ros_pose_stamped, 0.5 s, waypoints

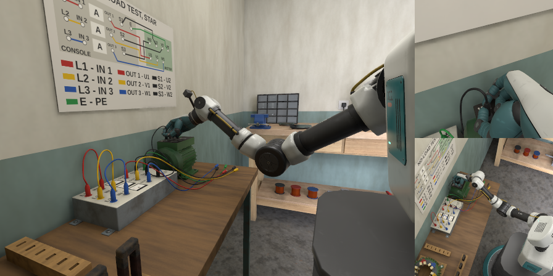R 745 -253 170, 38 62 -68, 88 -46 7, 0, tips 19 38 104, 19 56 107, 7 45 62, -10 43 56, -22 42 51. Base. Camera 176 367 306, 50 -85 -17, -86 -50 -2
pose: {position: {x: 0.7445, y: -0.2528, z: 0.1696}, orientation: {x: -0.778, y: -0.487, z: -0.356, w: 0.178}}
gripper: {position: 0.0000}
thumb: {thumb_x: 0.0192, thumb_y: 0.0383, thumb_z: 0.1038}
index: {index_x: 0.0188, index_y: 0.0564, index_z: 0.1069}
middle: {middle_x: 0.0067, middle_y: 0.0449, middle_z: 0.0623}
ring: {ring_x: -0.0101, ring_y: 0.0433, ring_z: 0.0556}
little: {little_x: -0.0218, little_y: 0.0419, little_z: 0.0509}
base: {forward: 0.0000, left: 0.0000, turn_left: 0.000}

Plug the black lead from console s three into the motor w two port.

pose: {position: {x: 0.7445, y: -0.2508, z: 0.1637}, orientation: {x: -0.780, y: -0.485, z: -0.352, w: 0.182}}
thumb: {thumb_x: 0.0202, thumb_y: 0.0567, thumb_z: 0.0943}
index: {index_x: 0.0236, index_y: 0.0364, index_z: 0.0923}
middle: {middle_x: 0.0067, middle_y: 0.0441, middle_z: 0.0629}
ring: {ring_x: -0.0101, ring_y: 0.0429, ring_z: 0.0556}
little: {little_x: -0.0212, little_y: 0.0415, little_z: 0.0511}
base: {forward: -0.0001, left: 0.0000, turn_left: 0.000}
